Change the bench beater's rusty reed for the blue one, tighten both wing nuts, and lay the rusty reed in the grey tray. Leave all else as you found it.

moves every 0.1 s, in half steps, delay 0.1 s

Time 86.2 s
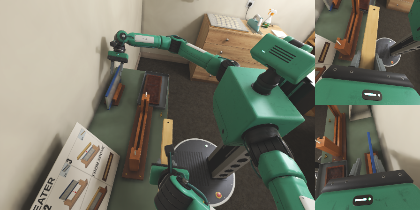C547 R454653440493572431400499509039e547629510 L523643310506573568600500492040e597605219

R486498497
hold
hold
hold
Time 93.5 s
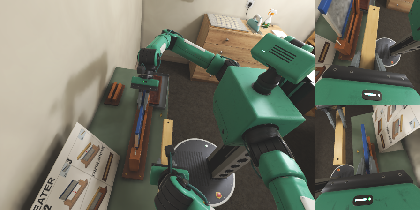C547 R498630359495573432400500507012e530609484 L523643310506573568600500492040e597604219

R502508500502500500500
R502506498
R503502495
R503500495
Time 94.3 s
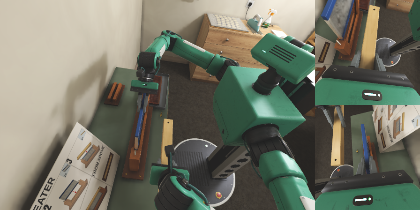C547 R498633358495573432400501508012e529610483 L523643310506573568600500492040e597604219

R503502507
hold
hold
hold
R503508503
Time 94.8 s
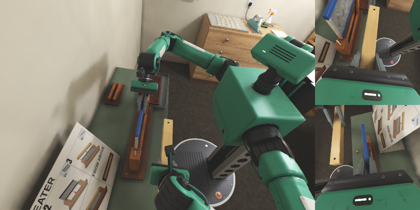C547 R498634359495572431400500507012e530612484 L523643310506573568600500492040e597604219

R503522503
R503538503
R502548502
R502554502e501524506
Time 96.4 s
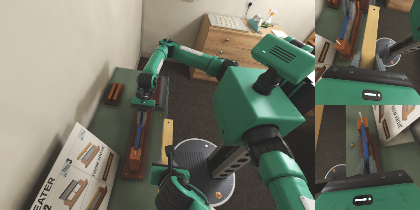C547 R498661359495572431400500507012e530624486 L523643310506573568600500492040e597605219

R504498501
R504496501
R503492503
R503484507
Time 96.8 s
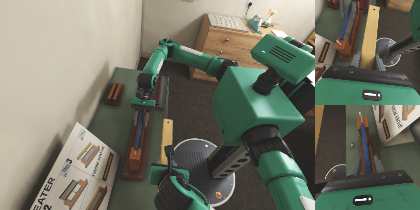C547 R499660359495572431400501507039e530624486 L523643310506573568600500492040e597605219

R503474513
R505456524
R511440533 L501498504
R527444551e528470541 L497496514
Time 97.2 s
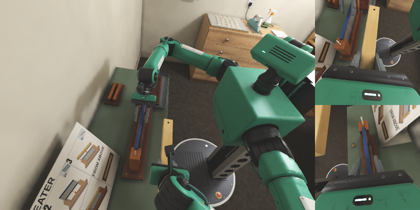C547 R499653362495572431400500507039e531622488 L523643310506573568600500492040e597605219

R544460569502500500500e542478561 L491496529
R555472582e552492569 L482494551
R562482590502500500500e563496576 L473494572
R565488593502500498500 L466492587
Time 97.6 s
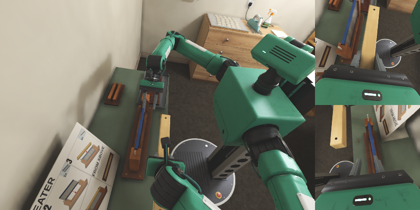C547 R508645377495573432400500508039e539617501 L520643317506573568600500492040e592601222

R567488591504500499500 L462492594
R567488591 L461492598
R566488589 L461492600e416464565
R561490582502498498500 L463492600e419472568
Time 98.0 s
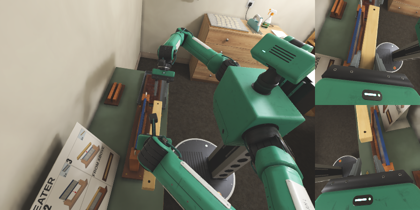C547 R522643397494574433400500508039e556618518 L511642337506573568600500492040e575589232

R553490572504500499500 L461492598e422474573
R539492552 L460492594e428478574
R525494532 L464496586
R513498513 L472508568
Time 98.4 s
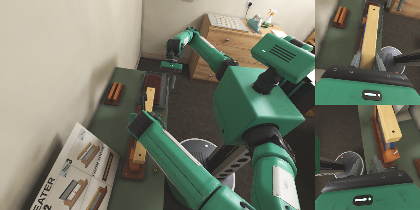C547 R531641411494575434400500509039e574619529 L502641358506574567600500492040e558583248

R505498503 L481520547
L491526523
L499526506
L502514498
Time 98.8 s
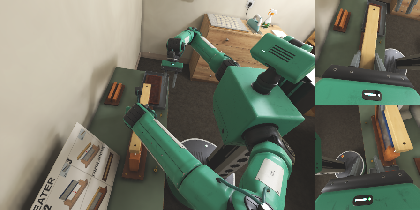C547 R532641413495575434400500508039e576619530 L498646367505574568600500492040e549583257

hold
hold
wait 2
R501500496 L503496497
L501496494
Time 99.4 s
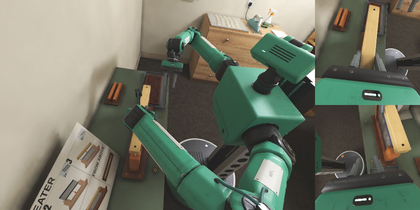C547 R532641412495575435400500508039e576619530 L498648367505573568600500492040e549584257

L501498496
L502498498
R502498498
hold
L502498498
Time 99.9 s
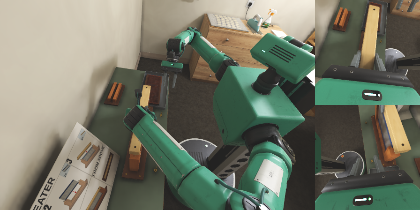C547 R532641412495575435400500508039e576619530 L498648367505573568600500492040e549584257

L502502498
L504506499
L504506499500498498500
L502506498
L502506498500500500500
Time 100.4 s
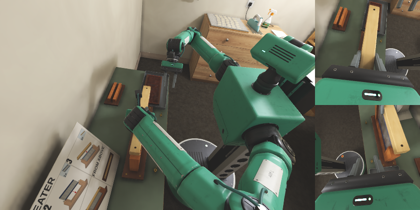C547 R532641412495575435400500508039e576619530 L498649367505573568600500492040e549584257

L502506498
L502504498
L502502498
hold
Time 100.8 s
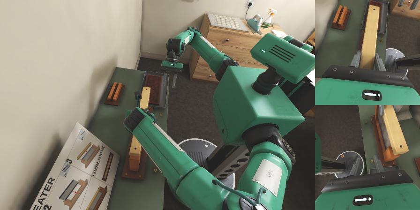C547 R532641412495575435400500508039e576619530 L498651367505574568600500492040e548585257

hold
L502498500
hold
L502502498
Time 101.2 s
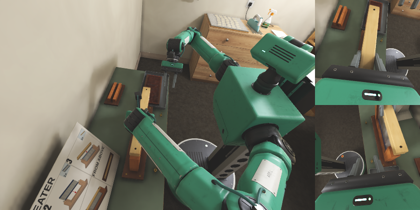C547 R532641412495575435400500508039e576619530 L498651367505574568600500492040e548585257

L502510498
L502518498
L502522498
L502520498
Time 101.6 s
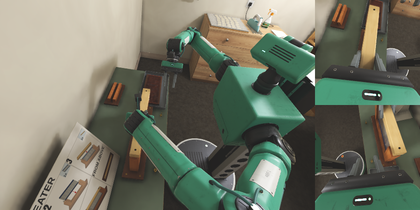C547 R532641412495575435400500508039e576619530 L498654367505574568600500492040e548586257

L502518498
L502512498
L502504498
hold
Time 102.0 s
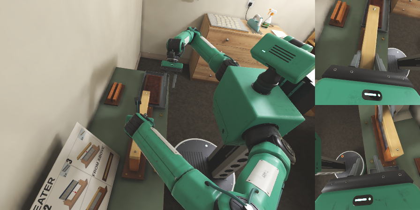C547 R532641412495575435400500508039e576619530 L498658367505573568600500493040e546588257

hold
L502498498500500500530
hold
L502496498
R502500498502500500500 L500492498
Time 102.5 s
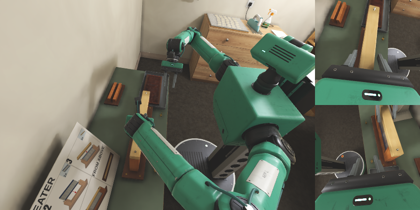C547 R532641412495575435400500508039e576619530 L498658367505573568600500493070e547588257

R501510496508500500500 L502486492
R499522494515500499500 L501476486
R498538489523500497500 L501458478
R499552487531500497500 L503444468498500500469
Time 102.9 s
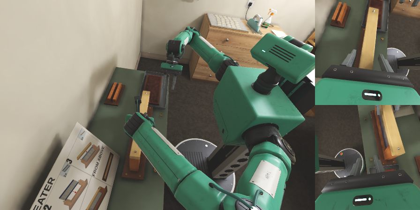C547 R532645411495580440400500508039e573618528 L498654365505573568600500493070e548587256

R497558487535500498500e432480456 L513446454492500500500
R497558487535500498500 L526458440483500502500e543470475
R499556487536500496500 L541480429474500504500
R499558487538500496500 L552498424467500503500
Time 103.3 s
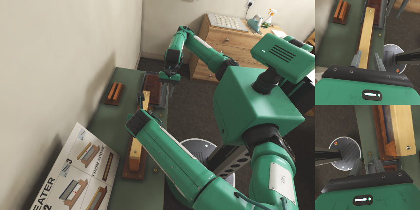C547 R531658409497593463400500508039e559615520 L501644354504579561600500493039e556581251

R496562489537500498500 L557508421463500502500
R496568489535500498500 L555514420462500504500
R498570489530500496500e442502438 L550526423462500504500
R500568490525500498500 L545540426462502504500
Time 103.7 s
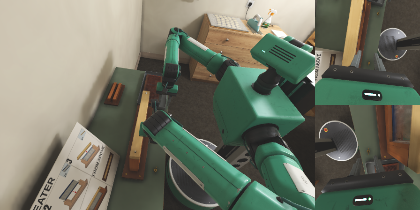C547 R530670407499599486400500508039e545614506 L512646339503591542600500493039e568572247

R499550494516500500500 L537562437465502502500e507484506
R499532496508498500500 L526582447467500503500e483510504
R500516500504500501500 L515594460471500502500e461522510
L506596473477500503500e450536511
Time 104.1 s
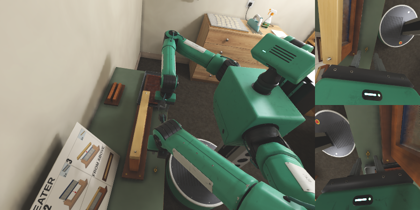C547 R529682405500600499400500507039e537616498 L520659325501598517600500492039e571569247

L502590482481500502500e447534517
R502498500 L501578486485500503500
L500556492489500502500
L501534494494500501500
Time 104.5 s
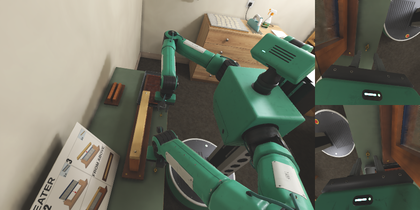C547 R529683405500600500400500508039e537616497 L521680320500600502600500491039e561575250

L503516497
hold
L502498500
hold
hold
